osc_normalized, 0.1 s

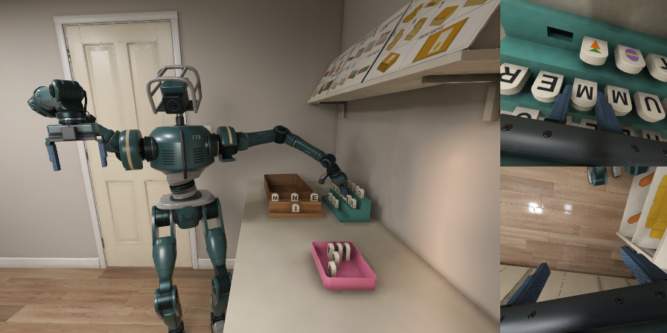R 372 -303 1187, 0 0 -100, 0 100 0, 110. L 227 807 897, 16 44 -88, -94 35 0, 35. Base. Camera 1163 -30 1315, -93 30 -21, 32 95 -2

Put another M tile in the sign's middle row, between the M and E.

[0.000, 0.000, 0.000, 0.000, 0.000, 0.000, -1.00, 0.000, 0.000, -0.004, 0.000, 0.000, 0.000, 0.55, 0.000, 0.000, 0.000]
